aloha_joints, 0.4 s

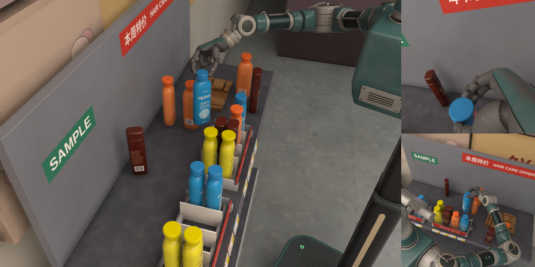R joints 65 34 -72 89 88 -37 39, 593 78 298, -25 70 -66, 94 34 1, 34, tips 16 23 124, 23 73 126, 6 71 125, -10 43 56, -22 42 51. Torso joints 880. Base. Camera -17 996 975, 42 -63 -65, -83 -56 1
[1.127, 0.591, -1.256, 1.550, 1.541, -0.640, 0.674, 0.36, 0.016, 0.023, 0.124, 0.023, 0.073, 0.126, 0.006, 0.071, 0.125, -0.010, 0.043, 0.056, -0.022, 0.042, 0.051, 0.880, 0.000, 0.000, 0.000]

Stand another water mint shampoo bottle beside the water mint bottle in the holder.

[1.105, 0.496, -1.102, 1.263, 2.023, -1.148, -0.092, 0.20, 0.019, 0.045, 0.118, 0.023, 0.061, 0.123, 0.006, 0.063, 0.123, -0.011, 0.042, 0.056, -0.021, 0.041, 0.051, 0.881, 0.000, 0.000, 0.000]
